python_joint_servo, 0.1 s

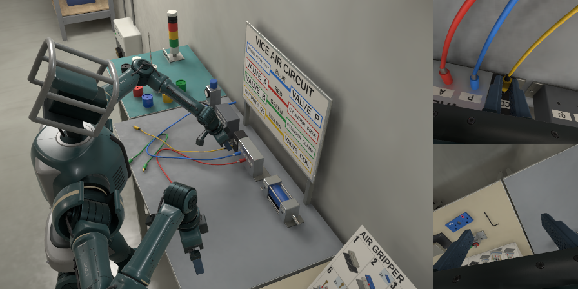R joints 148 85 -116 131 -71 105 -133, 306 -339 309, 14 0 -99, 0 100 0, 110. L joints 90 54 -114 93 61 -50 65, 566 325 53, 46 8 -88, -18 98 -1, 13. Torso joints 445. Base. Camera 195 -1023 1269, 18 74 -65, 98 -22 1
right.servo_j([2.585, 1.487, -2.033, 2.283, -1.247, 1.834, -2.321])
right.gripper.move(0.110)
left.servo_j([1.568, 0.938, -1.994, 1.626, 1.063, -0.877, 1.143])
left.gripper.move(0.013)
torso.move(0.445)
base.move(0.000, 0.000, 0.000)

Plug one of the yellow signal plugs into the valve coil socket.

left.servo_j([1.569, 0.938, -1.993, 1.620, 1.070, -0.876, 1.133])
left.gripper.move(0.000)
